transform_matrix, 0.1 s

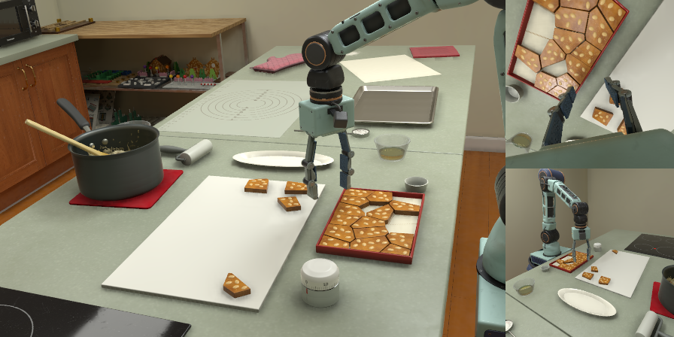R 400 -98 68, 0 0 -100, 67 74 0, 69. Base. Camera 130 945 574, 36 -85 -39, -93 -36 -8
matrix: -0.742 0.670 -0.004 0.400 0.670 0.742 -0.002 -0.098 0.002 -0.004 -1.000 0.068; gripper: 0.069
base: 0.000 0.000 0.000

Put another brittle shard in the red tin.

matrix: -0.876 0.483 -0.002 0.457 0.483 0.876 -0.002 -0.120 0.001 -0.003 -1.000 0.073
